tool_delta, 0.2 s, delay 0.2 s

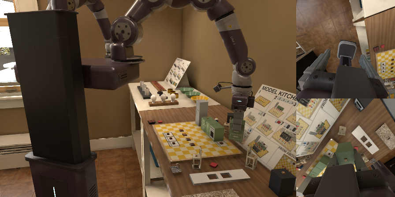R 334 326 740, 0 100 0, -48 0 -88, 47. L -217 237 1284, 0 100 0, 94 0 -34, 94. Base. Camera 493, -1 28 96, 100 2 0

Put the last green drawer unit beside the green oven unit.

R460431518500500561489 L500500500500500500500 B500500500
